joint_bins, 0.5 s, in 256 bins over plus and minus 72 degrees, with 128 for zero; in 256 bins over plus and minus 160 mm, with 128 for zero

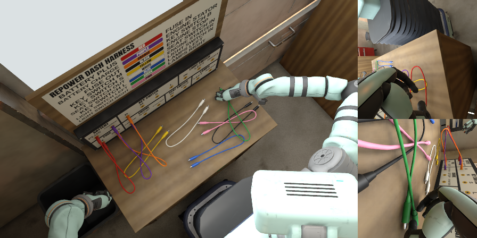R joints 37 76 -47 114 71 -30 -35, 507 -257 5, 59 -11 -80, 17 99 0, 10, tips 14 23 91, 14 56 92, 5 37 63. L joints 58 103 -51 117 138 -70 -96, 445 343 144, 60 3 -80, 52 74 42, 10, tips 14 -23 90, 14 -56 91, 5 -36 63. Torso joints 208. Base. Camera 242 160 1075, 25 -18 -95, -60 -80 0

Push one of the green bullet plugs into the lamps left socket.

128 128 128 128 128 128 127 13 129 132 128 129 124 128 128 128 128 128 128 128 128 128 128 128 33 128 128 128 128 128 128 128 128 128 128 128 128 128
